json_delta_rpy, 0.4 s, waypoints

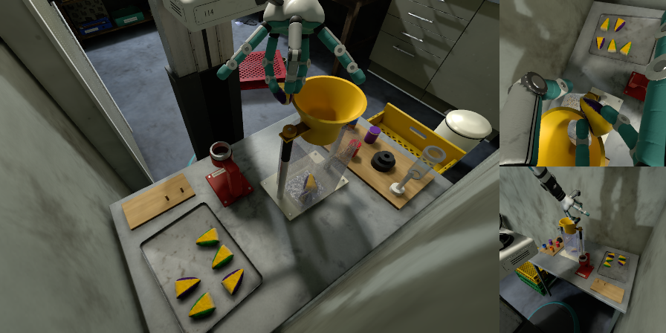R 536 -80 404, 46 -37 -80, -67 45 -59, 50, tips 0 -33 147, 113 -37 129, 20 27 147, -20 26 146, -113 -37 129. Camera 817 -334 673, -50 30 -81, 54 84 -3

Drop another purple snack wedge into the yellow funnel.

{"arm": {"position": {"x": 25.1, "y": 84.1, "z": -4.0}, "rotation": {"roll": 0.5, "pitch": -2.5, "yaw": 6.7}, "grip": 0.31, "thumb": {"thumb_x": 0.0, "thumb_y": -0.1, "thumb_z": -0.3}, "index": {"index_x": -0.1, "index_y": -0.1, "index_z": 0.1}, "middle": {"middle_x": -1.6, "middle_y": -0.5, "middle_z": -1.0}, "ring": {"ring_x": 1.7, "ring_y": 0.2, "ring_z": -0.3}, "little": {"little_x": -0.3, "little_y": 0.0, "little_z": -0.3}}}
